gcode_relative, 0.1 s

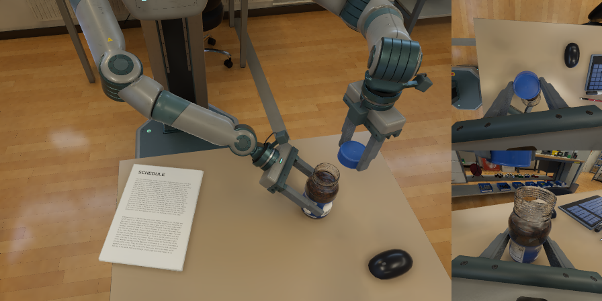R 743 348 56, 48 74 -47, 84 -55 0, 76. L 721 400 204, 0 0 -100, 98 20 0, 64. Camera 1171 48 830, -63 8 -78, 14 99 -2

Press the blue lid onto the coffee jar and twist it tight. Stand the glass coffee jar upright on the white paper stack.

T1 G91 G1 X0.0 Y0.0 Z0.0 A0.0 B0.0 C0.0 S65.9
T2 G91 G1 X0.0 Y0.0 Z0.0 A0.0 B0.0 C0.0 S53.9
